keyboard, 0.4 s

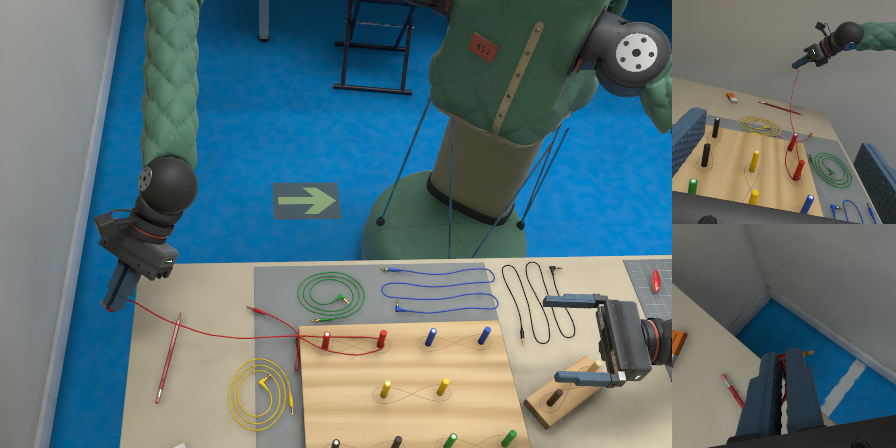R -263 961 555, -39 72 -57, -82 0 57, 6. L 412 870 474, -100 7 3, 2 -6 100, 110. Camera 1122, 7 79 60, 100 -9 0

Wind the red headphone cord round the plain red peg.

R> d85 r16 s17 q5 x5
